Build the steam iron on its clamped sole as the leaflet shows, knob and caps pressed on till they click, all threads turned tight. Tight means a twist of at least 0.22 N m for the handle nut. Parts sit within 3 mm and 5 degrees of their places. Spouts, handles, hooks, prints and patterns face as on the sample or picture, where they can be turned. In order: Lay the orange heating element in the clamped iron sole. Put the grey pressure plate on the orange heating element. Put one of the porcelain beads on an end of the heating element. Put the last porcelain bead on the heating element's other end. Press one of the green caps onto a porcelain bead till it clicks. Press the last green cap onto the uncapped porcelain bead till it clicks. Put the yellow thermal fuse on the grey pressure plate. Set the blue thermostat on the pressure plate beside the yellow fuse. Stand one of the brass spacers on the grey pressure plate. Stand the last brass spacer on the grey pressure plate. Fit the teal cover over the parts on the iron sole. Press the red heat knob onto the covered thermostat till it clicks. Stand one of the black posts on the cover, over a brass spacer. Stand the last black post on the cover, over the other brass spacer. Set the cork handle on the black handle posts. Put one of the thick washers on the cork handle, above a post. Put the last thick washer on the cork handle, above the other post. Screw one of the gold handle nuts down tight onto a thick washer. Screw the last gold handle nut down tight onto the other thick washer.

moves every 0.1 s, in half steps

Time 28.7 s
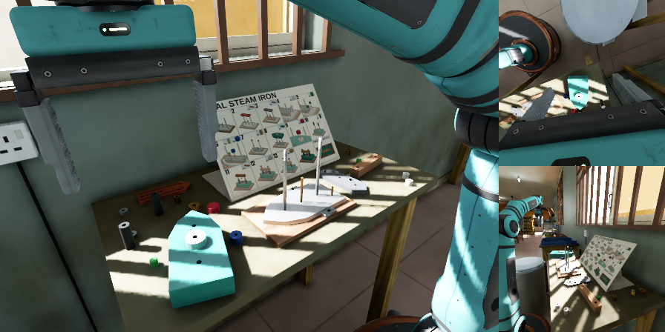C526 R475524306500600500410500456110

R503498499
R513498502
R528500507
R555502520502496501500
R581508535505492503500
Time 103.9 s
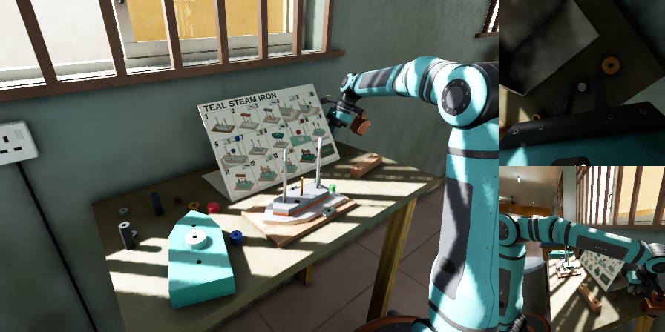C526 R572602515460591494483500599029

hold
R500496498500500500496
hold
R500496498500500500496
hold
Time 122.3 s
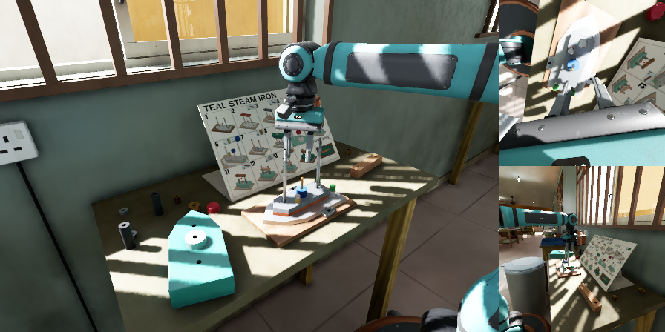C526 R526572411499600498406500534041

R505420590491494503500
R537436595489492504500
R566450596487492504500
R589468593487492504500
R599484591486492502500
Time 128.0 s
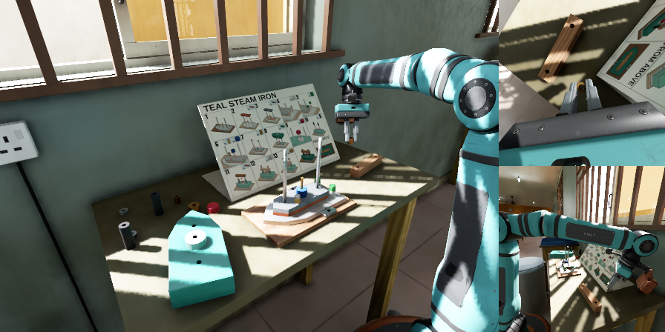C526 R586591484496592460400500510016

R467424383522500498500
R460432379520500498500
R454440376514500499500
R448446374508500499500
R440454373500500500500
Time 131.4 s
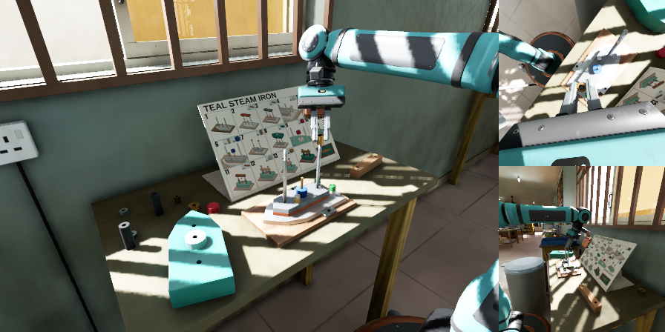C526 R540561412497590457400501509016

R500526498
R500516498
R500506498
hold
hold
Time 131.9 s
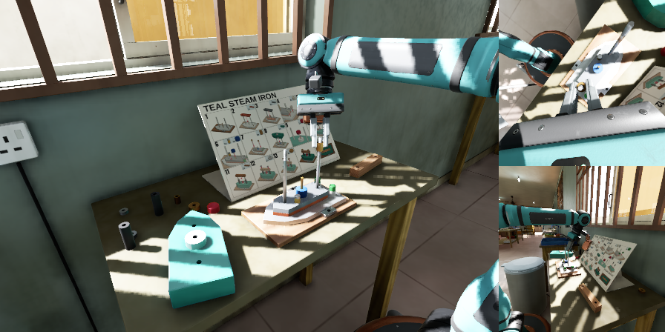C526 R540565412498590457400502509016

R502518498498500502500
R502540498496500504500
R502560498
R502570498
R502574498
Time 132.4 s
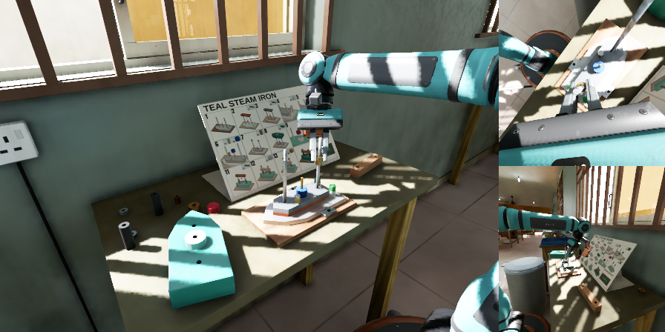C526 R541575412496589455400500509016

R502576498
R502572498
R500564498
R500546500
R502530498
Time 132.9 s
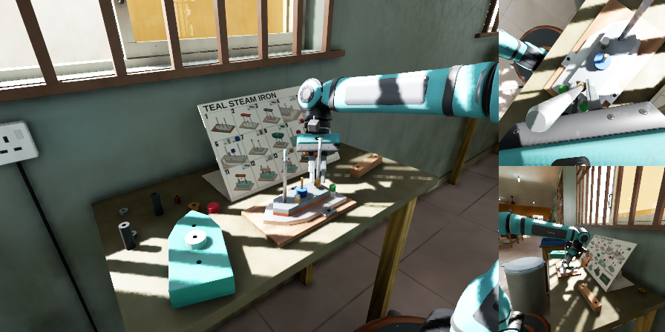C526 R540592412496589455400500509016

R502514498
hold
hold
R500498500500500500512
hold
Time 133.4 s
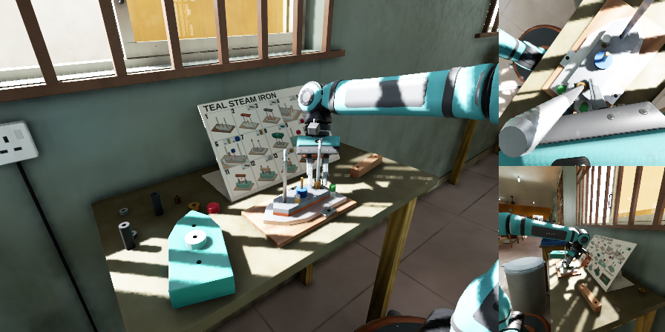C526 R540593412496589456400500509028

hold
R502498498
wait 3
R502474498500500500505
R502444498
R503408494
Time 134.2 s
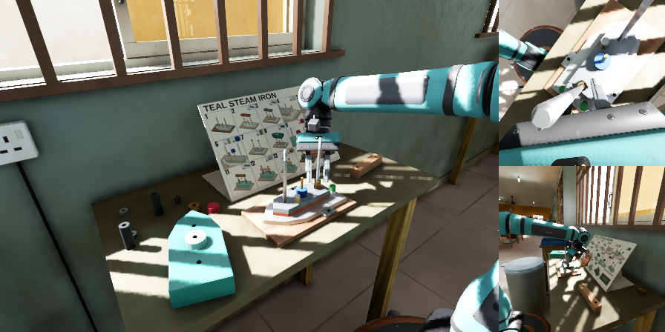C526 R541589412496589456400500509033

R503384492
R498368484
R492364477
R480370464
R466380455
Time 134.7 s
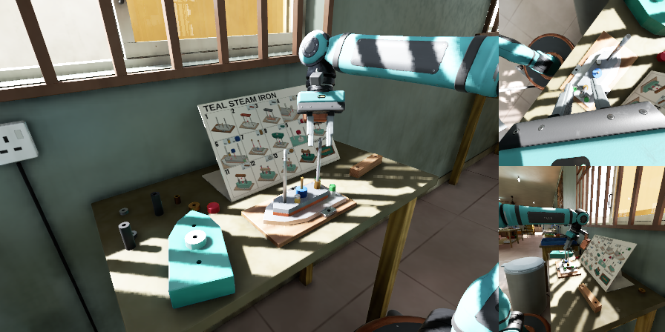C526 R539560409496590456400500509033

R447408449
R427436447500496502500
R407472448500484502500
R389500451498470500500
R378526461498460500500
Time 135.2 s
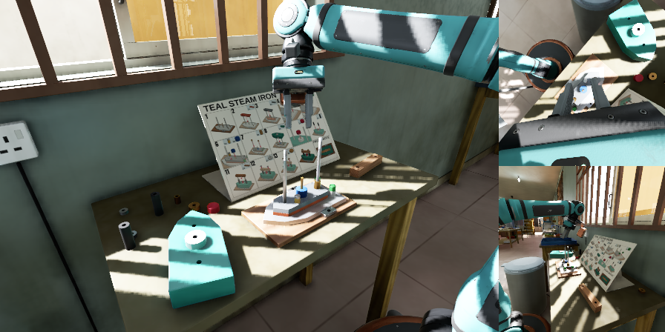C526 R521547397500590457400500500033

R374544470498452500500
R375556481500446502500
R378564492500442502500
R381566506500440502500
R384568516500438500500
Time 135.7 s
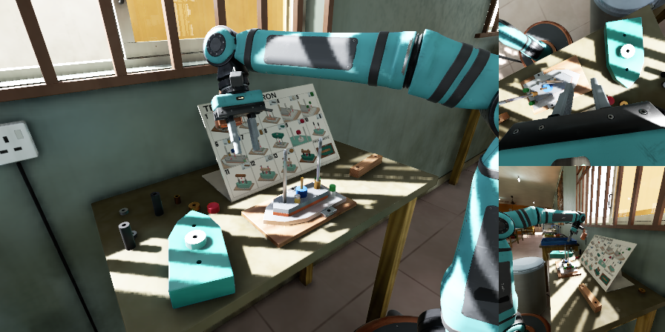C526 R492560394519590461409500458033

R386568526500436500500
R387568532500436500500
R389566541499438502500
R391564548499442501500
R392564556500446500500
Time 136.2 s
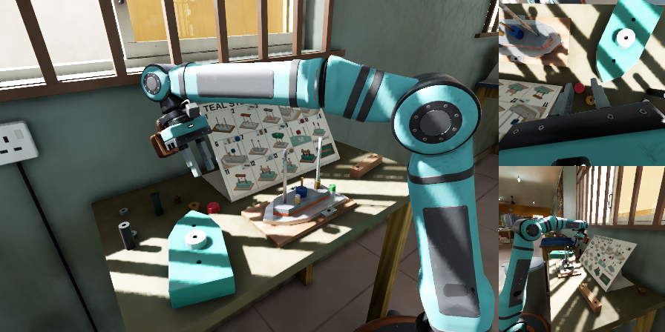C526 R465576402536590474442500418033

R398562563500450500500
R404558566500456500500
R419552563500464500500
R444542548501476502500
R468530530
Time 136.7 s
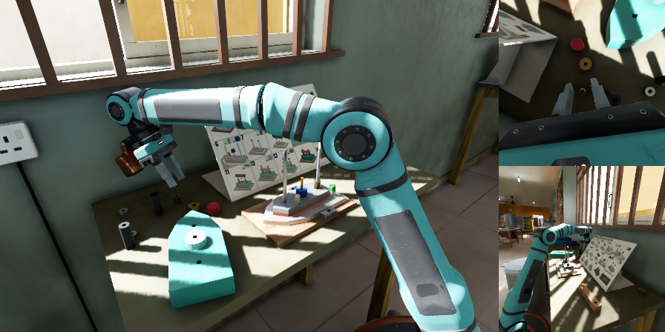C526 R443590417543590487472500404033

R487516514
R495506505
R499502502
hold
hold
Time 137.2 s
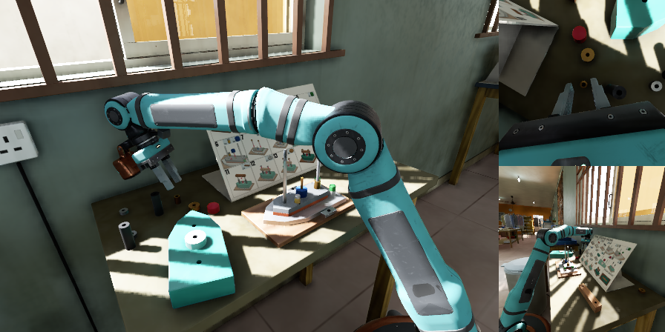C526 R441593419542590488473500404033

hold
hold
hold
R504494499
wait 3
R503520497
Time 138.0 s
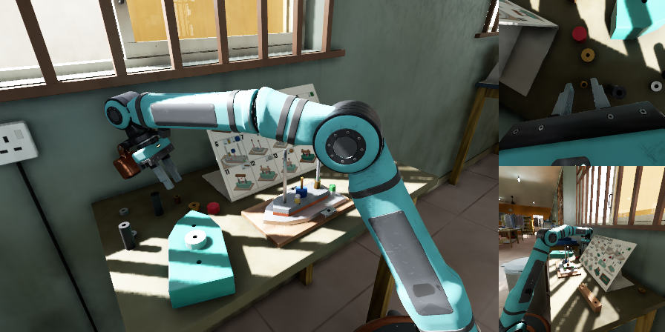C526 R441592419542590488473500404033

R505540496
R505550496
R504544499
R504538499
R504532499
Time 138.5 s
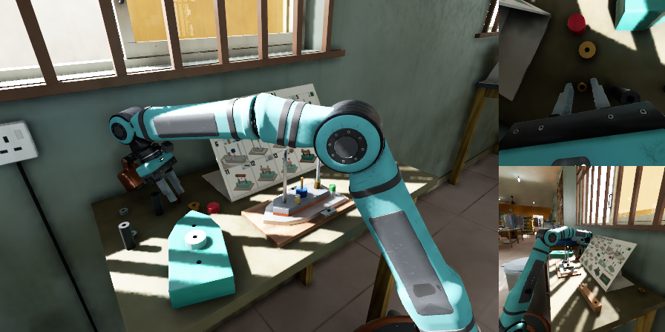C526 R442603419542590488473500404033

R504518499
R502506499
hold
hold
R502496499500498500495
hold
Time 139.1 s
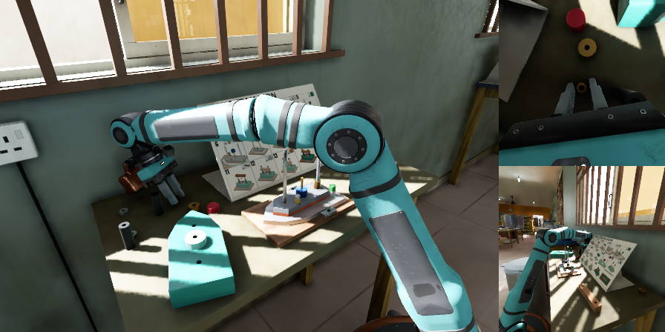C526 R442605419542590488474500404028

R502496499500500500495
hold
R504498499500500500495
hold
R503496497500500500495
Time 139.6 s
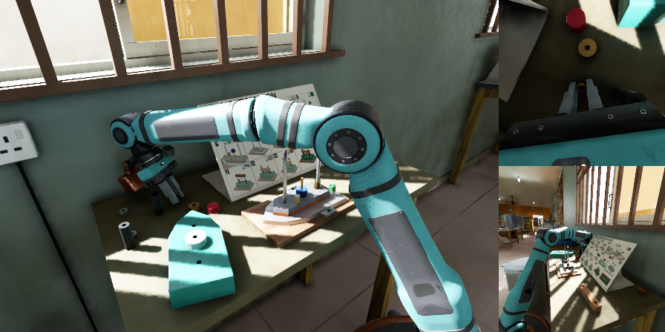C526 R442605419542590488474500404018

R502496499
R502496499
hold
R502496499500500500495
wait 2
R503470497
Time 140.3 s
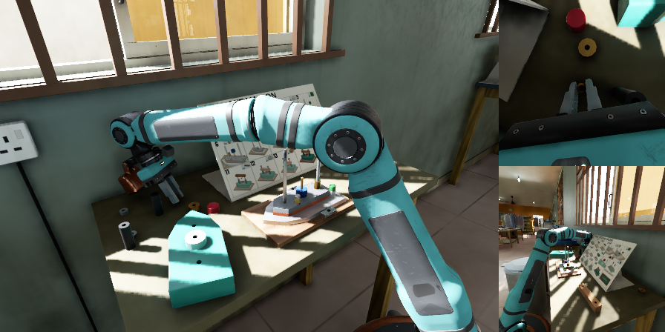C526 R442605419543590488474500404016

R507442496501498502500
R520408490502486508500
R540392481504472514500
R569390471503454520500
R595402464502440520500
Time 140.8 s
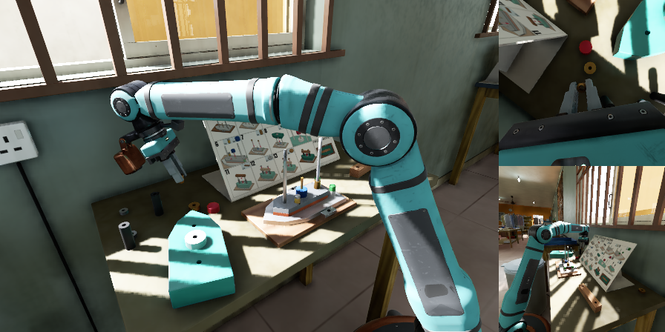C526 R450584415536593498494499400016

R617424466501432510500
R632442468502430496500
R640458472506434485500
R646462475507442479500
R647458476506462483500
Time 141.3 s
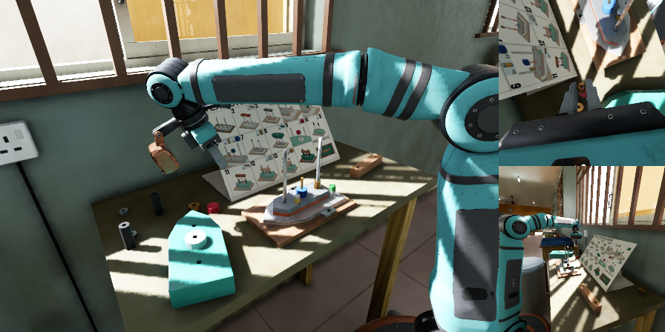C526 R478573409536592517542501409016

R643452472502482490500
R635440469502496496500
R625428466
R609422463
R592424465
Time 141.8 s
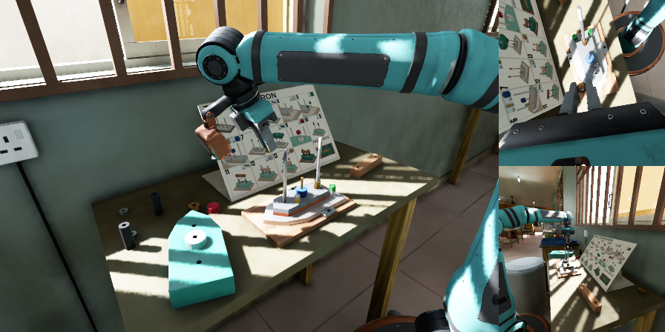C526 R510558400538590522550500413016

R565446471
R541474480
R520500489
R509512496
R504510498
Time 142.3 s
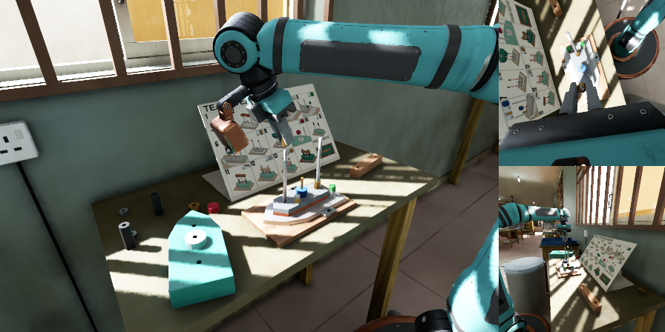C526 R518554397539590522549500413016

hold
hold
hold
R503504499
R503512499
R503520499503500499500
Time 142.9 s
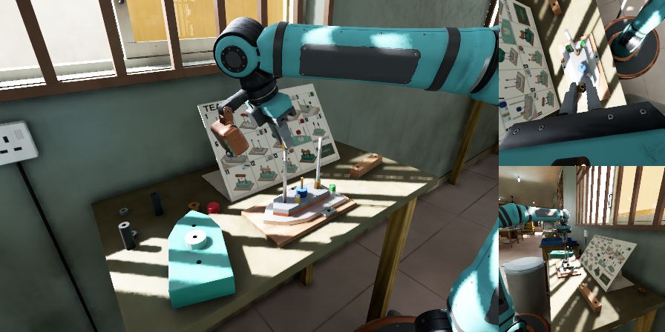C526 R518556397539590522549500413016

R501524498
R501528498503500499500
R504530498
R504528498
R503524499
